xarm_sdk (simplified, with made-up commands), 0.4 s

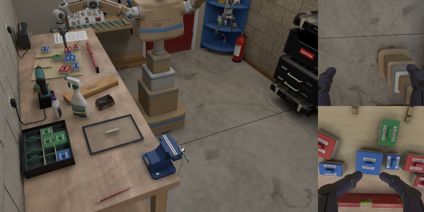R 9 -796 1033, 1 1 -100, -100 5 -1, 31, tips 0 -24 146, 0 23 146. L 440 356 1147, 0 0 -100, 0 -100 0, 126, tips 0 75 146, 0 -74 147. Base. Camera 2012 -890 1965, -71 32 -63, 39 92 2
right.set_servo_cartesian([8.9, -796.2, 1033.1, -179.6, 0.7, -92.9])
right.set_gripper_position(206)
right.move_thumb(0.0, -23.9, 146.3)
right.move_index(0.0, 23.3, 146.5)
left.set_servo_cartesian([439.9, 356.4, 1147.4, 180.0, 0.2, 0.0])
left.set_gripper_position(850)
left.move_thumb(0.0, 74.5, 146.0)
left.move_index(0.0, -74.1, 146.5)
base.move(0.0, 0.0, 0.0)

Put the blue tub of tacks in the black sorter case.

right.set_servo_cartesian([-56.0, -787.4, 973.2, -180.0, 0.2, -93.8])
right.set_gripper_position(203)
right.move_index(0.0, 23.4, 146.4)
left.set_servo_cartesian([439.8, 356.1, 1147.5, 180.0, 0.1, 0.0])
base.move(-0.1, 0.0, 0.0)
